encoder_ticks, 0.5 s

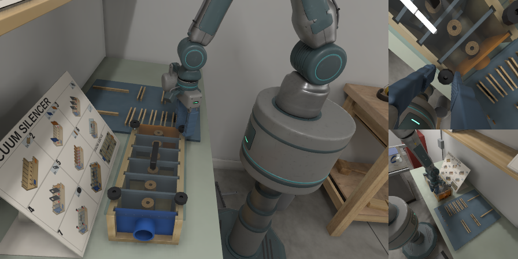R joints -18 30 131 0 19 161, 415 122 127, 1 0 -100, 61 -80 0, 38. Torso joints 320. Base. Camera 353 820 621, 2 -81 -58, -98 -12 14
1847,2391,3534,2043,2262,3877,38,320,0,0,2048

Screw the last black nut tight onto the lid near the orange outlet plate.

1839,2397,3521,2045,2271,3510,22,320,0,0,2048
